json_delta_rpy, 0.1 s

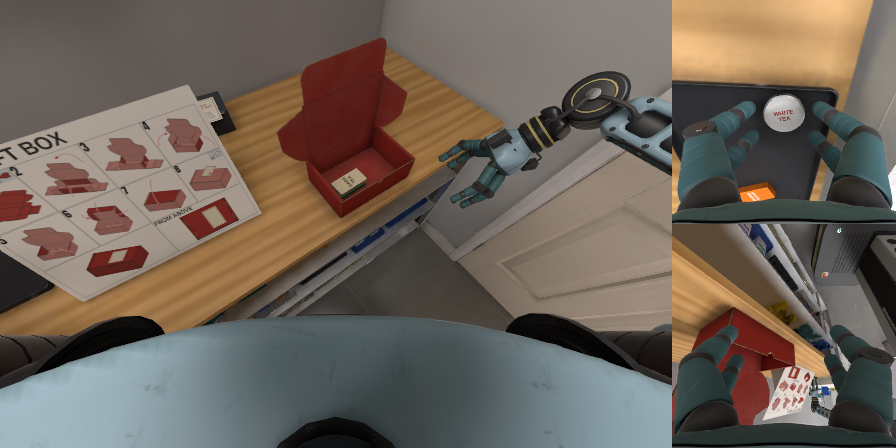R 430 -268 959, 0 57 -82, -100 0 0, 96, tips 19 -56 131, 19 56 131, -19 56 131, -19 -56 131. L 162 790 882, 0 -1 -100, -57 82 -1, 59, tips 19 37 131, 19 -37 131, -19 -37 131, -19 37 131. Base. Head 0 63. Camera 115 1 1358, 46 0 -89, -1 -100 0

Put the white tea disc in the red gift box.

{"left": {"position": {"x": 0.1, "y": 0.5, "z": -4.4}}}
